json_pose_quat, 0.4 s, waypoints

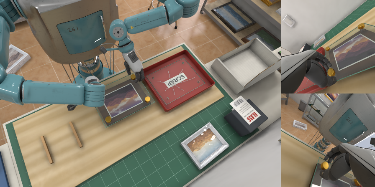R 397 -81 68, 0 1 -100, -96 27 1, 34, tips 15 22 124, 24 71 125, 6 72 125. L 397 109 67, 0 -1 -100, -96 -27 1, 34, tips 15 -22 124, 24 -72 126, 7 -71 126. Base. Camera 770 -123 768, -36 28 -89, 51 86 6
{"right": {"position": [0.397, -0.081, 0.068], "rotation": [0.002, -0.605, 0.796, 0.005], "gripper": 0.034, "thumb": [0.015, 0.022, 0.124], "index": [0.024, 0.071, 0.125], "middle": [0.006, 0.072, 0.125]}, "left": {"position": [0.397, 0.109, 0.067], "rotation": [0.005, 0.796, -0.605, 0.002], "gripper": 0.034, "thumb": [0.015, -0.022, 0.124], "index": [0.024, -0.072, 0.126], "middle": [0.007, -0.071, 0.126]}, "base": [0.000, 0.000, 0.000]}

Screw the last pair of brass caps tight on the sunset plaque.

{"right": {"position": [0.397, -0.082, 0.066], "rotation": [0.002, -0.761, 0.649, -0.001]}, "left": {"position": [0.396, 0.108, 0.066], "rotation": [-0.002, 0.907, -0.422, -0.002], "gripper": 0.035, "index": [0.024, -0.072, 0.125], "middle": [0.007, -0.072, 0.126]}}
